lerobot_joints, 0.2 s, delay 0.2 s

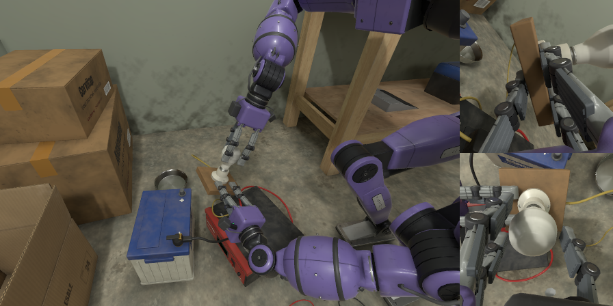R joints 34 93 -27 135 32 -52 77, 515 -281 365, 41 8 -91, 0 -100 -8, 66. L joints 56 7 -20 58 116 -52 123, 548 -220 257, 18 -98 0, -40 -7 91, 20. Torso joints 13. Camera 667 257 806, -21 -75 -63, -97 24 3
{"right_j1.pos": 34.2, "right_j2.pos": 92.6, "right_j3.pos": -26.6, "right_j4.pos": 135.2, "right_j5.pos": 31.9, "right_j6.pos": -51.8, "right_j7.pos": 77.5, "right_grip.pos": 52, "left_j1.pos": 56.4, "left_j2.pos": 7.1, "left_j3.pos": -20.0, "left_j4.pos": 58.3, "left_j5.pos": 115.6, "left_j6.pos": -52.4, "left_j7.pos": 123.1, "left_grip.pos": 15, "t1.pos": 12.6}

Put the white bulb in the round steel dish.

{"right_j1.pos": 25.3, "right_j2.pos": 83.0, "right_j3.pos": -12.9, "right_j4.pos": 134.9, "right_j5.pos": 34.9, "right_j6.pos": -58.0, "right_j7.pos": 115.7, "right_grip.pos": 52, "left_j1.pos": 56.4, "left_j2.pos": 7.0, "left_j3.pos": -19.8, "left_j4.pos": 58.0, "left_j5.pos": 115.9, "left_j6.pos": -52.7, "left_j7.pos": 122.7, "left_grip.pos": 0, "t1.pos": 13.0}
